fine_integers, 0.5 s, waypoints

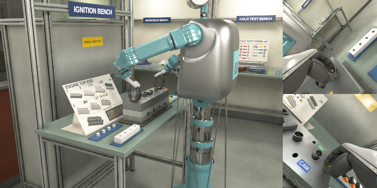R 373 -180 150, 0 0 -100, 100 4 0, 13, tips 16 32 124, 24 54 124, 6 65 125. L 373 181 151, 0 0 -100, 100 -3 0, 17, tips 19 -29 124, 24 -62 125, 6 -60 125. Base. Camera -383 1492 572, 46 -85 -25, -88 -47 0
37313,-18014,15034,-21771,-22617,-32,1256,1648,3211,12374,2395,5444,12411,636,6490,12522,37321,18055,15054,22579,21815,-26,1731,1906,-2875,12419,2419,-6230,12541,595,-5982,12465,0,0,0

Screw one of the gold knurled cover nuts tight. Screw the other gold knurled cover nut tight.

37403,-18675,15021,-23614,-20788,55,0,1784,5088,11743,2181,4690,12194,536,4990,11922,37325,18462,15049,23945,20445,-16,252,1306,-4875,11719,2184,-4992,12144,617,-5292,12163,-3,-3,-1
